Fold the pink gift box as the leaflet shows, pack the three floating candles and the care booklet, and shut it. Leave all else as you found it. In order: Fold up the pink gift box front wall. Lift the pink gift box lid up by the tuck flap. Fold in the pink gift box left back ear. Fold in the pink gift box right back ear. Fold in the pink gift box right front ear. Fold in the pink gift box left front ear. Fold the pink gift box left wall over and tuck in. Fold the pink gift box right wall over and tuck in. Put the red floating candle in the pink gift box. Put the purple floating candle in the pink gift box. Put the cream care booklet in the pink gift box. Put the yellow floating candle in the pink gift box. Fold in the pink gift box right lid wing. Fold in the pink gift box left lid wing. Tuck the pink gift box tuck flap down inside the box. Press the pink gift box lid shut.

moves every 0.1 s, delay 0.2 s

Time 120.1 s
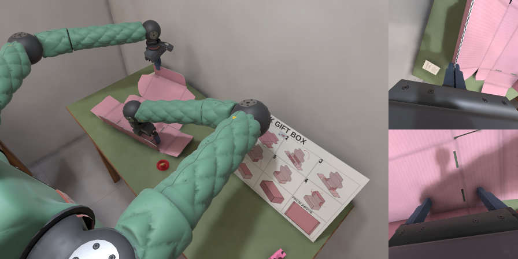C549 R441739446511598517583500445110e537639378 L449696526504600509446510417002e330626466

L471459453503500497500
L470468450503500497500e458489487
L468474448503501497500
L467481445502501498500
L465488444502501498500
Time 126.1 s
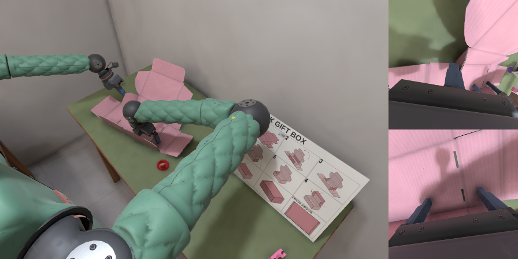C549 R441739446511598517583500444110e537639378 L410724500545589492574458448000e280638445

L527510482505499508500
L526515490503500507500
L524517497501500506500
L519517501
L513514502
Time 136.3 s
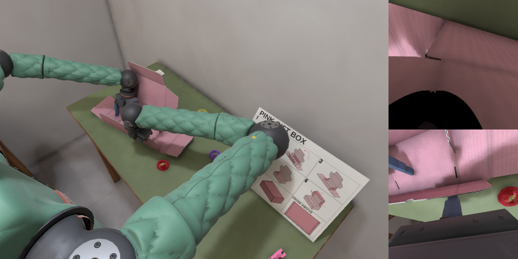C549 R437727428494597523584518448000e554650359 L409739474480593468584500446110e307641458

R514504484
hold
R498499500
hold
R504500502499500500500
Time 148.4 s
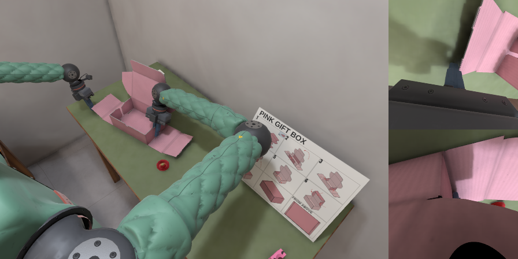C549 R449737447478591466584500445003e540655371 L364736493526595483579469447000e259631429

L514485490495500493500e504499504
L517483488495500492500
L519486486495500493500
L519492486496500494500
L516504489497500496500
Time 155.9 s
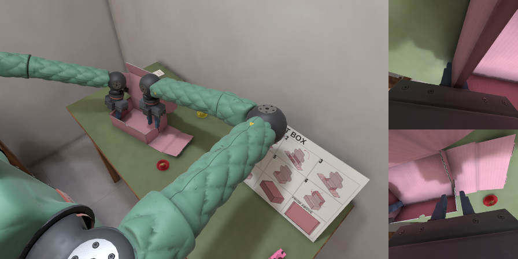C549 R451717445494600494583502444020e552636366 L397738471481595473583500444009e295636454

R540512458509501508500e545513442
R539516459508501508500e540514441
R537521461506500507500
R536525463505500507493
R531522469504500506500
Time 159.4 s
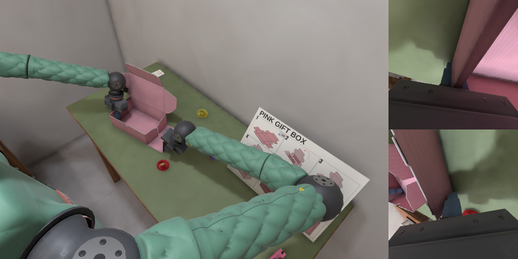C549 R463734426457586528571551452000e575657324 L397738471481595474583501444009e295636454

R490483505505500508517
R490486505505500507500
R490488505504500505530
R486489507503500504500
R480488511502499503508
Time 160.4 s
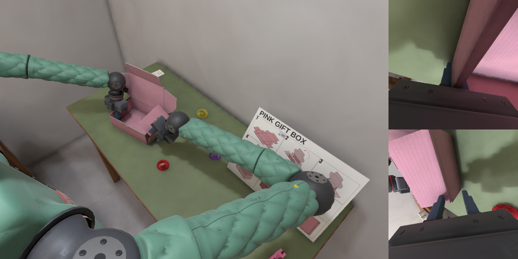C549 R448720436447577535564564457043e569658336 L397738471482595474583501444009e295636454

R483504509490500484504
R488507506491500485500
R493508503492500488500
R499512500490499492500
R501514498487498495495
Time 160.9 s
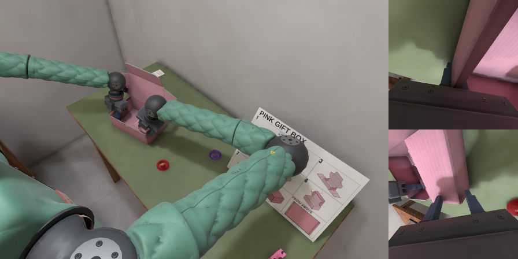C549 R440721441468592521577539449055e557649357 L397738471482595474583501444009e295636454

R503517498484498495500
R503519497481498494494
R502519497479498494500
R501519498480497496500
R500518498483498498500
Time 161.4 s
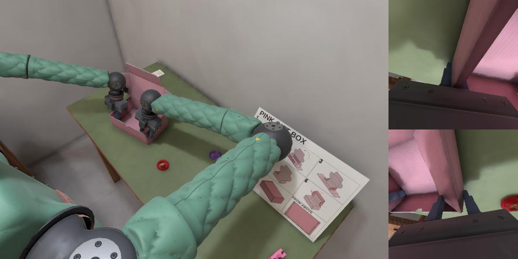C549 R440730441477597494581516444044e547649367 L397738471482595474583501444009e295636454

R501517498487498499500
R501515498492499500500
R501514497495500500495
R502514497
R503511496497500502485
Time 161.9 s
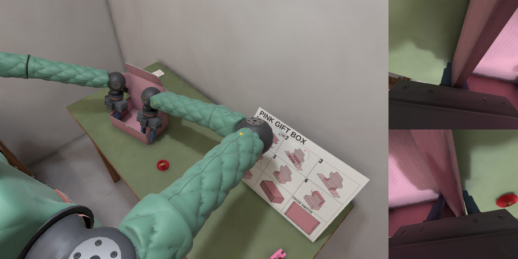C549 R440737441481594473583501444045e540652372 L397738471482595474583500444009e295636454

R505504495498500503500
R506499495499501502490
R507497494500502502490
R508496493499502502490
R508496494499503502490
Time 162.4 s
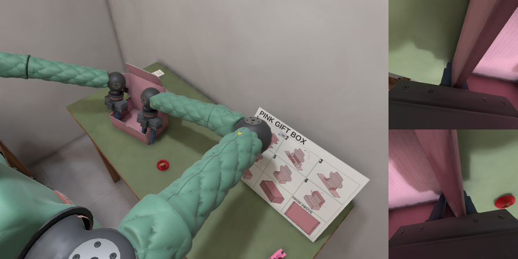C549 R441737440483594471584499446036e540652372 L398738471482595474583500444009e295636454

R506497496499503501490
R505498497500504501490
hold
hold
R505498499
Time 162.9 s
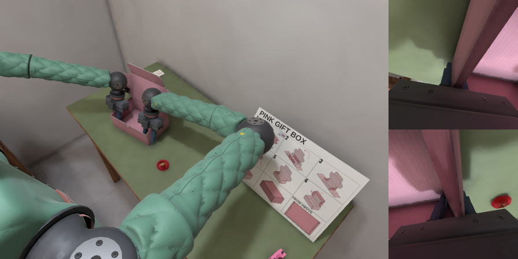C549 R442737439483594471585499448033e541652371 L399738470481595473582500443009e296636454

hold
hold
hold
R505498499500506501510
R505498499500506501531
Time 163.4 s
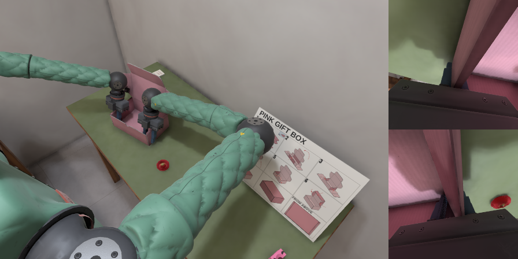C549 R442737439483594470586499448033e541652371 L399738470481595473582500443009e296636454

R505499498
R505502498499506502500
R504508498498505503500
R502512499
hold
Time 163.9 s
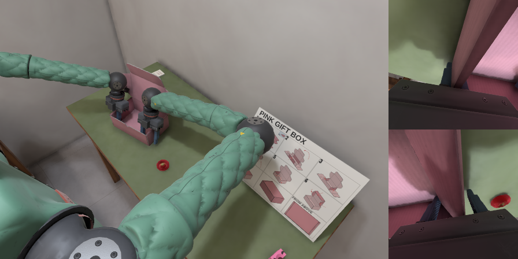C549 R442736439483594470585499447064e541652372 L399738470482595474582500443009e296636454

R502510498498503503490
R503507497
R503504496497502504475 L495499501498499502500
R504502496
R505500496498503505475
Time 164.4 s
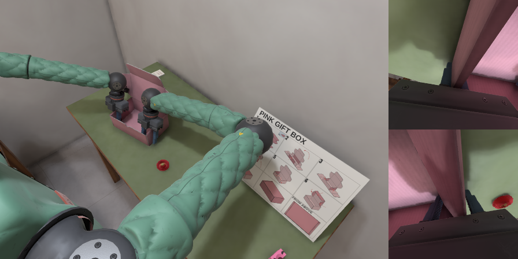C549 R442737440484594471584498446044e540652372 L399738470482595474582500443009e296636454

R505500496498503504500
R505501496498503503490 L495500500
R505501496498504503490
R504501496498504502490
hold
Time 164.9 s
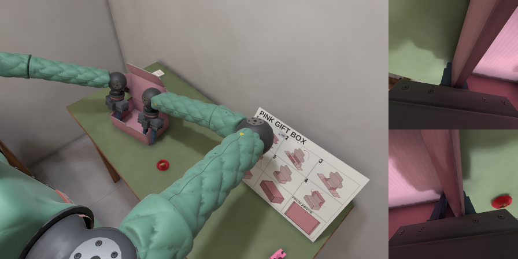C549 R442737439483594470585499448033e541652372 L399738470482595474582500443009e296636454

R504502497
hold
hold
hold
hold
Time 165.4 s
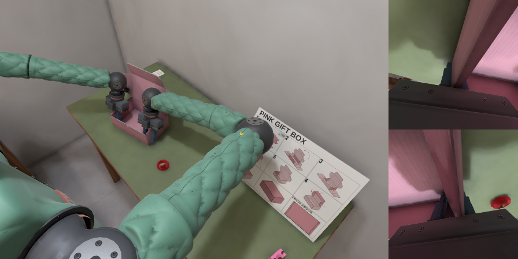C549 R442737439483594470586499449032e541652372 L399738471482595474582500443009e296636454

hold
R504500497498506503530
R504499497
hold
R505503497
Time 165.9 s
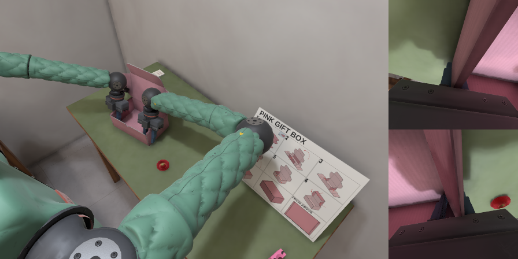C549 R442737439483594469586499449043e541652372 L399738471482595474582500443009e296636454

R503507498
R502511499
R502511499
hold
hold
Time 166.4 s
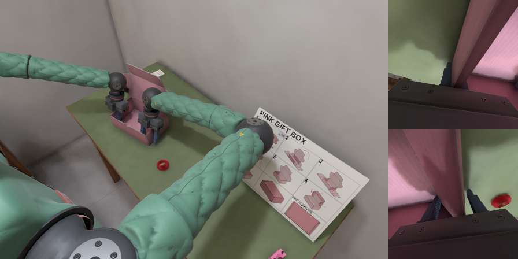C549 R442737439483594470585499447062e541652372 L399738470482595474582500443009e296636454

hold
hold
R502501496497502504503
R503495495497502504510
R506494494
R508496493
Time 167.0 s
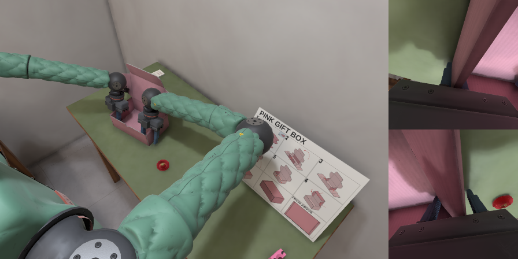C549 R442737440483594471584498446063e541652372 L399738471482595474582500443009e296636454

R508500494
R506503495500503502495
R504506496e501506497
R502508498500503502491
R501509498
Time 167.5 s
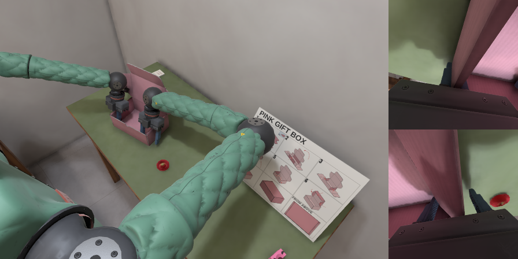C549 R443736439482594469585498447071e541652371 L399738470482595474582500443009e296636454

R501509499
R501509498
hold
hold
R501508497497502504500
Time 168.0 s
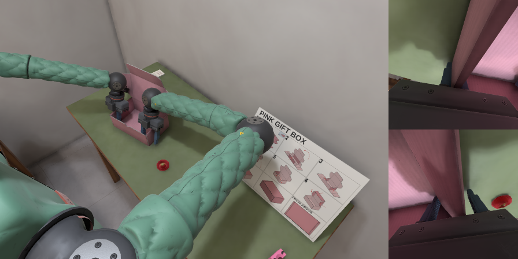C549 R443737439483594471584498446065e541651372 L399738470482595475582500443009e296636454

R501508496497502504497
R501510496496502505500
R501513496
R501516496495501505500
R501519496494501506500
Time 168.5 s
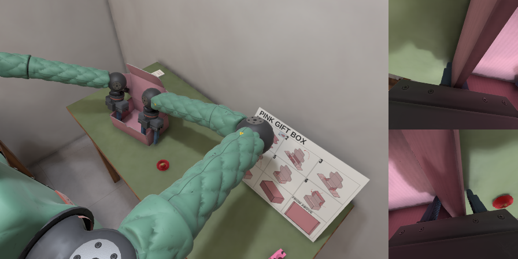C549 R442737440483594472584499445062e541651372 L399738470482595475582500443009e296636454

R501519495
hold
hold
hold
hold
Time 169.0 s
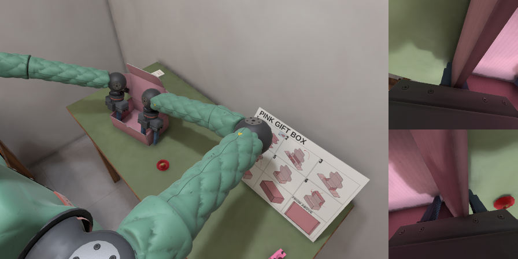C549 R442739440484594471584498446062e539652373 L399738470482595475582500443009e296636454

hold
hold
hold
hold
hold
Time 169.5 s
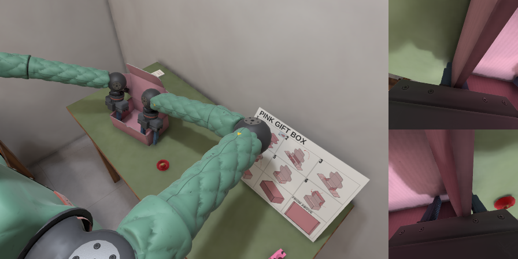C549 R442739440483594471584498446061e539652373 L399738470482595475582500443009e296636454

hold
R503513495495502506491 L497499499
R502511496496502505477 L499499498
R503508496497502505500
R503505496498503504484
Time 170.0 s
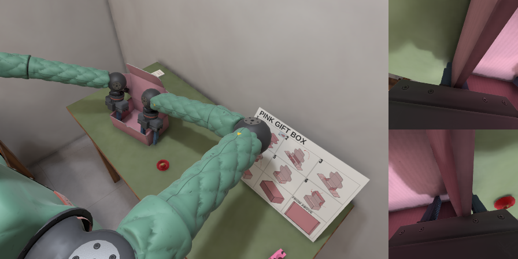C549 R442739440483594470584498446047e539652373 L399738470482595475582500443009e296636454

R504499496499503503500
R504494496500504503476
R506492495
R507492496500507503473 L498500496
R506494497
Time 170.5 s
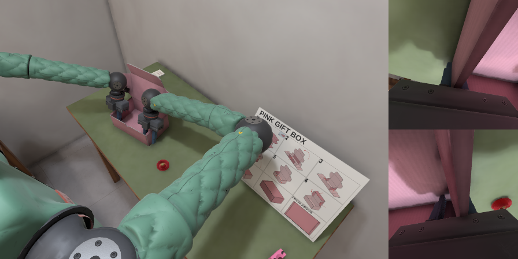C549 R443738439485594470586498450034e541651372 L399738471482595474582500442009e296636454

hold
hold
hold
R504496502
hold
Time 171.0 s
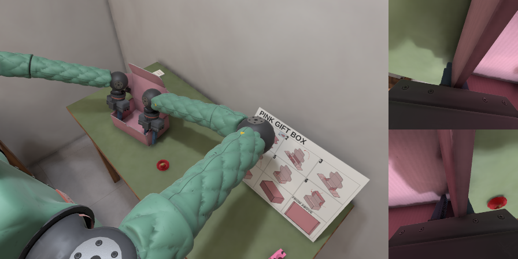C549 R444737437485594469587498451030e541651372 L400737470481594473581499442009e297636455

hold
hold
hold
hold
hold
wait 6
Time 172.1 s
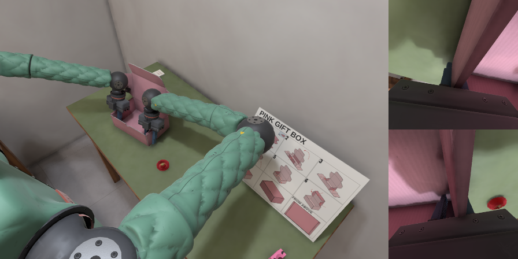C549 R444737437485594469588498452030e541651372 L400737470481594473581499442009e297636455

hold
hold
hold
hold
hold
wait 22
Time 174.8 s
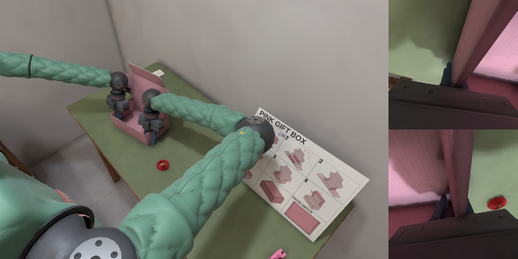C549 R444737438485594469588498452030e541651372 L400737470481594473581500442009e297636455

hold
hold
hold
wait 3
R500500496497498500500 L501497498499501500500
hold
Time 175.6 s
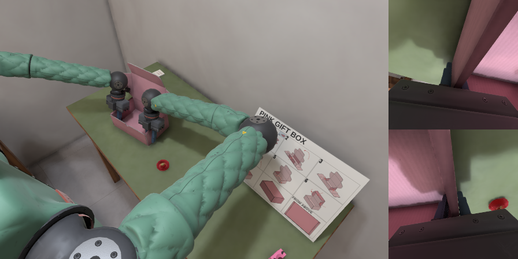C549 R445736438484595475585501447010e544650370 L398738470482595473582499443009e296636454

R498500499
hold
R498500498497498499505
R498500498497498499490
R497500497496501499500 L503499497499500500500
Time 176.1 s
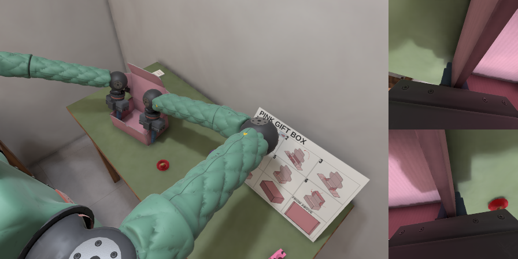C549 R445737438484595474586500449011e543650370 L399737471480594473581501442009e297636454

R497500497495505500500 L503500497
R497500497495505500500 L502501496
R497499497
hold
hold
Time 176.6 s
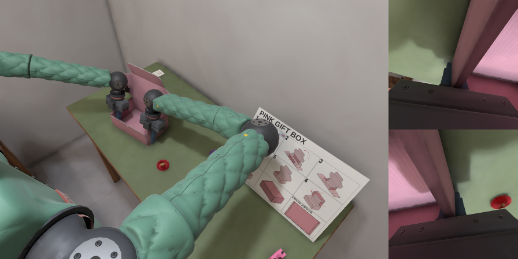C549 R444737438483595474582499442009e544651369 L398737471480594474581501442009e297636454

R496505495494498502509 L501504495496500501509
R495510494492498504500 L500507493494500502500
R495516493490498505500 L500512493492500504500
R496520495491499505509 L500516493490500506500
R497522496491499504500 L500519494491500506500
R497523496 L500520494491500506500
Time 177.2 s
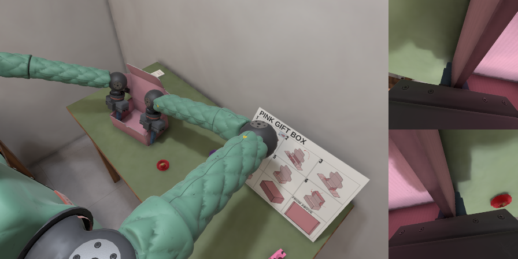C549 R444738437480594471582500443011e543653370 L398738470480594473581500442010e298637455

hold
R496522495489499505500
hold
hold
hold
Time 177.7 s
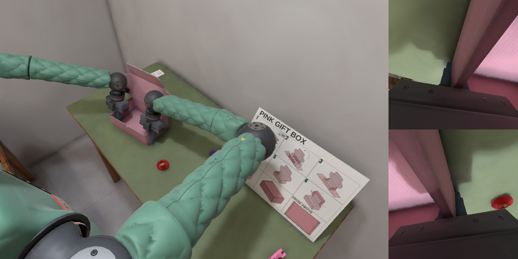C549 R444738438481594473582500443011e542654370 L398738471481595474581500442010e298637455

hold
hold
hold
hold
hold
hold
L499518493489500507500
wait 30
R497511495491498504510 L499518493489500507506
R498501496494498502519 L499516493489500507510
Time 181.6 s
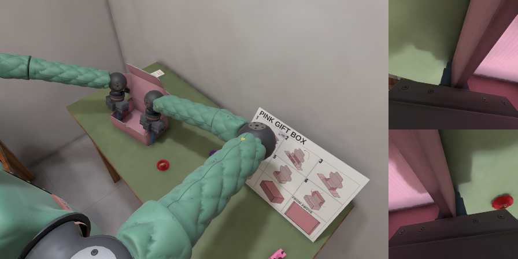C549 R444738438481594473582500443011e542654370 L399738471482595474581500442010e298637455

R497492497496499501500 L500508494491500505500
R498484498499499499505 L500498495494500504516
R501474500504499496500 L500489496497500503500
R503464500508499494500 L500481496500500501500e503493502
R503457500510499493500 L501472497504500498500e495488499
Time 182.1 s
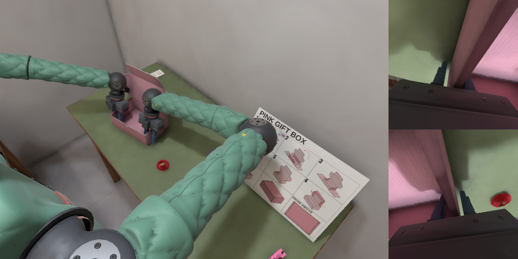C549 R444733439486596475582498443032e544649371 L399737471483595475581499442029e295637454

R504453500510500493510 L502465500508500495500e489486496
R508457499508503494500 L503458503510500493500e487487494
R514465496507506495509 L504455503509501493508e487485494
R529475488505507496500 L507458498506503495500
R544480481504506496506 L512463491504507496522
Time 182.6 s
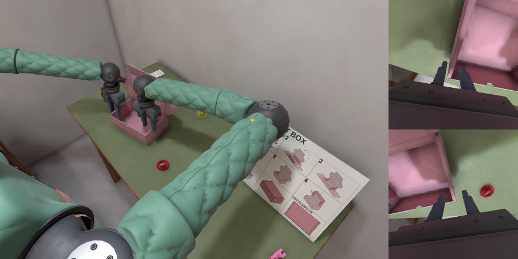C549 R447712439496600491580497440051e549631370 L400719472492599488581499441029e287628450

R555489477504505496500e536485465 L523471477504512496500
R558497477504505497507 L534476464506517494510e513499508
R561504479503505497500 L541485454506518493500e521501512
R559507481503505497508 L542493452505516493505e528501515
R559512482504505496500 L542502451504512495500
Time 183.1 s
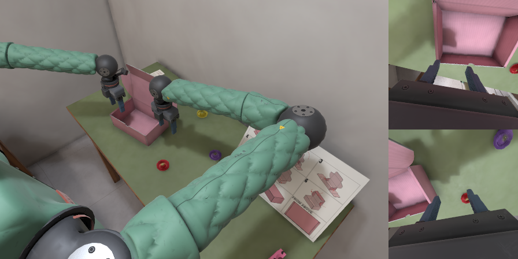C549 R474707429502600498573497432064e567623350 L413705459500600498566498425061e289625452

R560513483504506496507 L543505451503509497503
R558512485504505496500 L543506453502506498500
R558516484503505496504 L543509451501505498500e554515519
R554521485503504497500 L543511451e558515518
R548524487503504497500 L543512451501502499504e560516517
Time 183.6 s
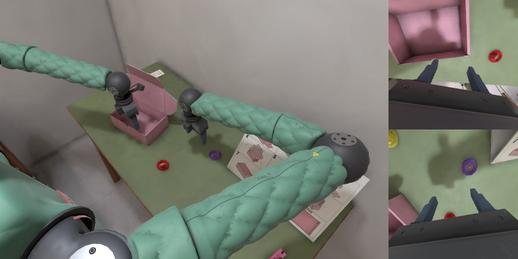C549 R503714421509600504567497426083e580624328 L434707435506600502554499416069e310630461

R534529491 L543514451501503499500e564519514
R519527496 L542514453501504498506e562520510
R506518498 L538519458501506497500e557522505
R501508499 L533525463502507497503e552525501
L522529475502507497500e534525498
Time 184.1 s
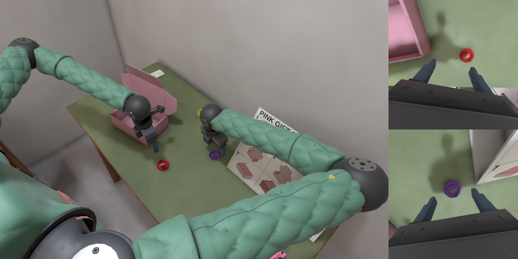C549 R519727416511599506564497423083e584629318 L456715411508600504548499412079e341638466

L512530485502505497500e519522497
R498498499 L504520494501503498500
L500507498
hold
hold
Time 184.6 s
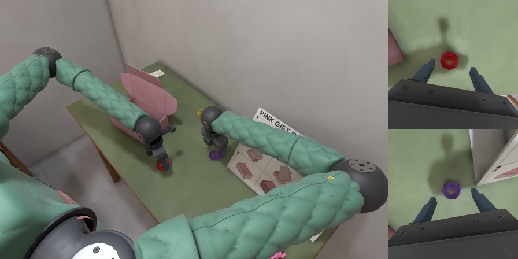C549 R519727416511599506564497423083e584629318 L462726403512599505541500409082e351646465

hold
hold
L499500500
L498500500
hold
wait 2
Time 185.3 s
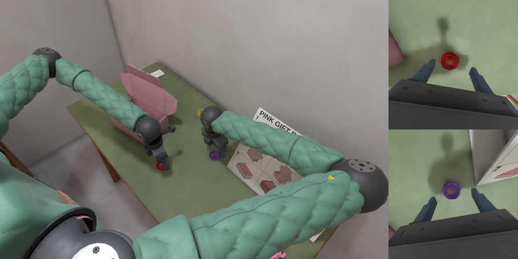C549 R519727416511599506564497423083e584629318 L462726404512599505541500409082e351646465

R497513502501501500497 L494513502500501499497
R496526504503502501500 L490527504
R496532503 L491533504501501499497
R497525501502500500497 L496528501
R498515500501500500497 L499516499500500500497e503507498
R500505499500500500497
